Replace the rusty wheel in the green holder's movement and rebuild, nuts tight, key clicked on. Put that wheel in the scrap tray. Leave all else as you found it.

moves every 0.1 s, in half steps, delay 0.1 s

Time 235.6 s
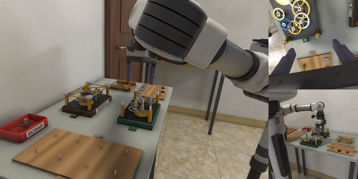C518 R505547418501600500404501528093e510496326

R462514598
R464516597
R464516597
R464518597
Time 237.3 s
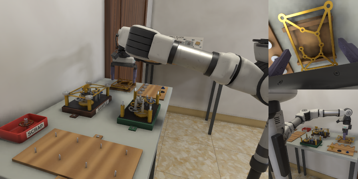C518 R486563470500600500404500528110e503507382

R500518500
R500522500
R500518500
R502510499
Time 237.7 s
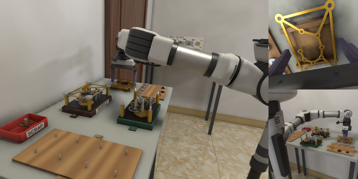C518 R486567470500600500404500528110e503508382

hold
hold
R498500501500500500478
hold
R500500500
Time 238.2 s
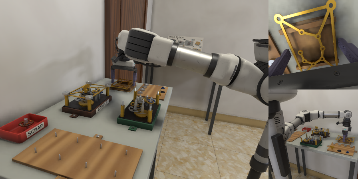C518 R486567470500600500404500528110e503509382

hold
hold
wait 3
R500496500
R500490500
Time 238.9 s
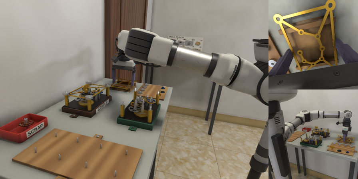C518 R486567470500600500404500528096e503509382

R500484500
R502480499
R503470491
R506462477
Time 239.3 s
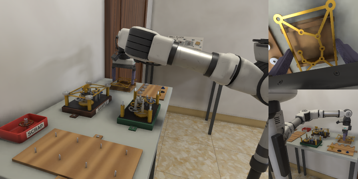C518 R486565470500600500404500528096e503507382

R512456451
R518456427
R524460411
R527466404
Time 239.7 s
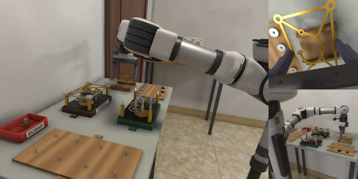C518 R488556461500600500404499528096e502502371

R529472400
R528476399
R528480399
R527482397
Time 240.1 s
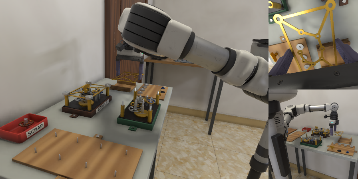C518 R494549440499600500404499528096e504497350

R529484396
R529486396
R530490398
R528494399
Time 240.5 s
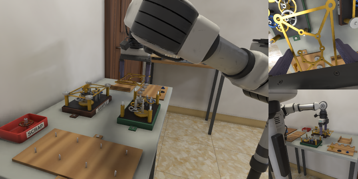C518 R500546418499600500404499528096e510495328

R526500403
R524504411
R518510434
R512514461499500498500
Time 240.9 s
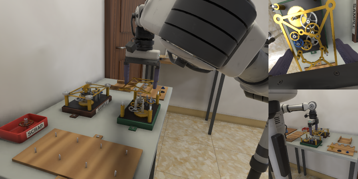C518 R506546397499600500404499528096e520497308

R505512482
hold
hold
hold
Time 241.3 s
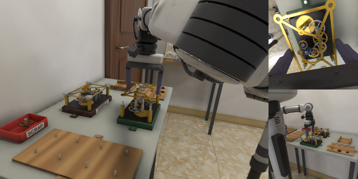C518 R507548392500600500404500528096e523499304

hold
R498502501
R498506501
R500510500
R501510502
R500510500
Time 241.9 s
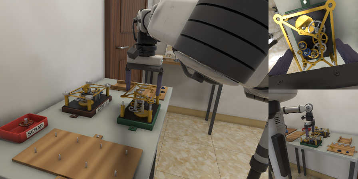C518 R507550392500600500404500528096e522499304

R500510500
R500510500
R500508500
R500510500
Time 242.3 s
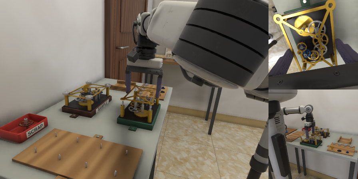C518 R507552392500600500404500528096e522500304

R500510500
R500510500
R500510500
R500510500
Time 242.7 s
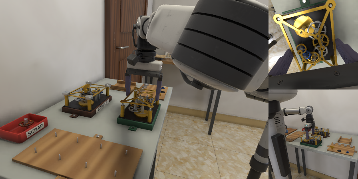C518 R507554392500600500404500528096e522501303

R500508500
R500510500
R500510500
R500508500
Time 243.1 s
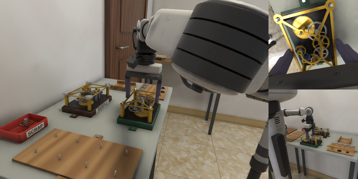C518 R507556392500600500404500528096e522502303

hold
hold
R500502500499500498514
hold
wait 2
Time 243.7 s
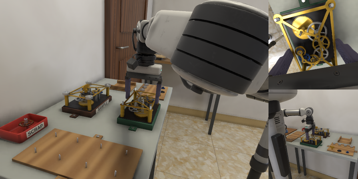C518 R507557392500600500404500528096e522503303

hold
R500500500500500500500
R500494500
R500486500
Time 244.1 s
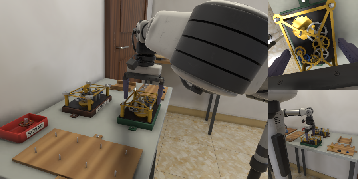C518 R507557392500600500404500528110e522503303

R500472500
R502458499
R501454516500496500460
R501462545500488500460
